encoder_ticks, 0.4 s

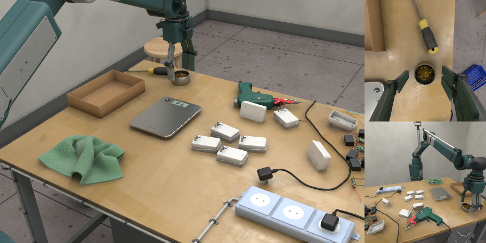R joints 33 70 114 0 90 106, 999 -630 50, 0 0 -100, 66 -75 0, 100. Torso joints 179. Camera -624 -349 856, 83 -14 -53, -20 -98 -5
2424,2847,3347,2047,3073,3251,100,179

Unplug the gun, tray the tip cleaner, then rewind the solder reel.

2423,2864,3360,2047,3074,3251,100,179
